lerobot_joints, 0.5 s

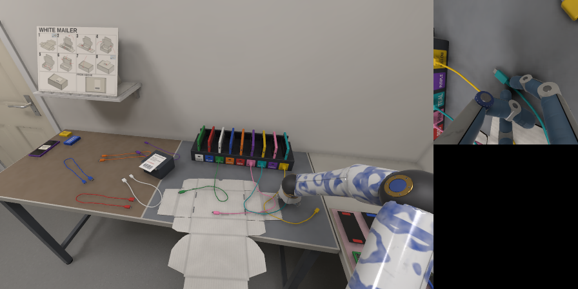R joints 35 47 44 110 78 -35 100, 630 -57 22, 53 -19 -83, -78 28 -56, 23, tips 0 28 103, 13 8 146, -13 8 147. Torso joints 531. Base. Camera 26 166 720, 79 13 -60, 17 -99 0
{"j1.pos": 35.4, "j2.pos": 47.2, "j3.pos": 43.9, "j4.pos": 110.3, "j5.pos": 77.6, "j6.pos": -35.3, "j7.pos": 100.2, "grip.pos": 16, "thumb_x.pos": 0.0, "thumb_y.pos": 28.5, "thumb_z.pos": 102.8, "index_x.pos": 13.1, "index_y.pos": 8.0, "index_z.pos": 146.1, "middle_x.pos": -13.0, "middle_y.pos": 7.5, "middle_z.pos": 146.7, "t1.pos": 530.5, "forward.pos": 0.0, "left.pos": 0.0, "turn_left.pos": 0.0}

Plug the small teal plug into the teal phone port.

{"j1.pos": 34.7, "j2.pos": 48.7, "j3.pos": 43.2, "j4.pos": 108.5, "j5.pos": 77.7, "j6.pos": -35.4, "j7.pos": 99.8, "grip.pos": 16, "thumb_x.pos": 0.0, "thumb_y.pos": 28.4, "thumb_z.pos": 101.9, "index_x.pos": 14.0, "index_y.pos": 7.6, "index_z.pos": 147.0, "middle_x.pos": -13.6, "middle_y.pos": 7.1, "middle_z.pos": 146.6, "t1.pos": 530.5, "forward.pos": 0.2, "left.pos": 0.0, "turn_left.pos": 0.0}
